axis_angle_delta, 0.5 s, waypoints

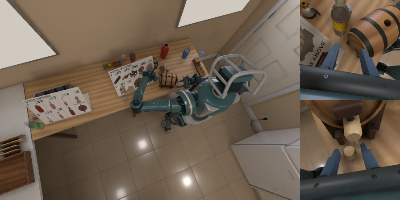R 322 20 29, 29 77 -57, 93 -36 0, 46. L 426 229 177, 20 -59 -78, -95 -32 -1, 45. Base. Camera -90 590 1380, 25 -17 -95, -36 -93 7

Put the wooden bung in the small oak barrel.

right position: 0.0 0.1 0.0; rotation: -0.24 -0.97 0.01 0.5; gripper: 3.8
left position: 0.0 0.0 0.0
base: 0.0 0.0 0.0
